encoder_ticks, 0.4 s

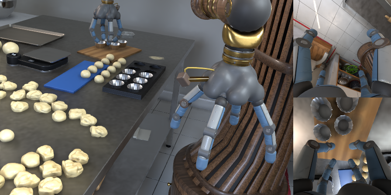R joints 70 48 -95 92 48 -87 -73, 621 -394 82, 0 0 -100, -13 99 0, 68, tips 0 -44 179, 43 0 179, 0 44 179, -43 0 179. L joints -1 49 79 87 -48 -97 55, 533 677 166, 0 0 -100, 71 -71 0, 195, tips 0 110 179, 110 0 179, 0 -110 179, -110 0 179. Torso joints 518. Base. Camera 887 1231 543, -27 -86 -42, -96 26 9
2848,2593,967,3093,2592,1054,1216,68,0,-44,179,43,0,179,0,44,179,-43,0,179,2037,2605,2942,3043,1500,946,2679,195,0,110,179,110,0,179,0,-110,179,-110,0,179,518,0,0,2048

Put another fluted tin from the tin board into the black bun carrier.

2863,2622,997,3009,2622,1088,1130,68,0,-43,178,44,0,179,0,44,179,-43,0,179,2037,2605,2942,3043,1500,946,2679,195,0,110,179,110,0,179,0,-110,179,-110,0,179,518,0,0,2048
